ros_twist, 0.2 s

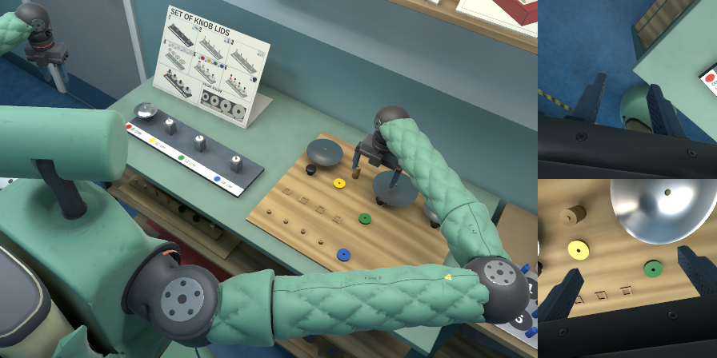R 747 -332 126, 0 0 -100, 0 -100 0, 110. L 450 663 184, 0 0 -100, 48 -88 0, 48. Base. Camera -149 -531 1124, 54 34 -77, 57 -82 4

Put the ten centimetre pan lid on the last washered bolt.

right_twist: {linear: {x: 0.059, y: -0.222, z: 0.001}, angular: {x: 0.00, y: 0.00, z: 0.00}}
right_gripper: {position: 0.110}
left_twist: {linear: {x: 0.000, y: 0.000, z: 0.000}, angular: {x: 0.00, y: 0.00, z: 0.00}}
left_gripper: {position: 0.048}
cmd_vel: {linear: {x: 0.000, y: 0.000}, angular: {z: 0.00}}
